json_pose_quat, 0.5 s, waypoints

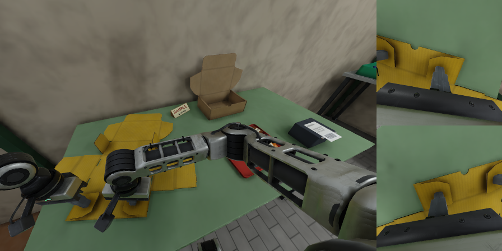R 301 127 801, 3 17 -99, 17 97 17, 0. L 325 277 804, -3 -18 -98, 17 97 -18, 0. Base. Head -12 41. Camera 121 -18 1253, 74 -15 -66, -21 -98 0
{"right": {"position": [0.301, 0.127, 0.801], "rotation": [0.009, 0.087, 0.993, 0.086], "gripper": 0.000}, "left": {"position": [0.325, 0.277, 0.804], "rotation": [0.008, -0.084, -0.992, 0.089], "gripper": 0.000}, "base": [0.000, 0.000, 0.000], "head": [-0.208, 0.720]}

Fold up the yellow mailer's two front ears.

{"right": {"position": [0.300, 0.123, 0.814], "rotation": [0.008, 0.086, 0.993, 0.084]}, "left": {"position": [0.328, 0.282, 0.819], "rotation": [0.008, -0.085, -0.993, 0.085]}, "head": [-0.211, 0.720]}
